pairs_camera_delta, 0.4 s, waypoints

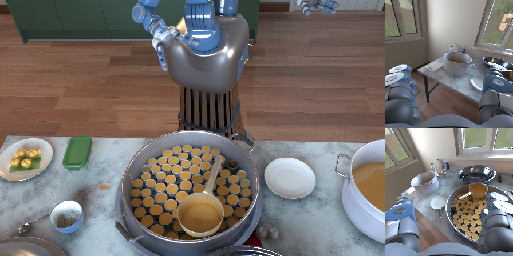R -46 -263 1339, 60 73 -33, -79 59 -14, 115, tips 0 -72 116, 15 70 117, -15 70 117. L 526 -488 1577, 43 69 -59, -89 24 -38, 115, tips 0 72 116, 15 -71 117, -15 -71 117. Camera 1266, -5 -69 -72

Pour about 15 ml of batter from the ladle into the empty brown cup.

R: position x=-1 y=-26 z=-27 | L: position x=-2 y=-25 z=-26 rotation rx=+0.1 ry=+0.0 rz=+0.0
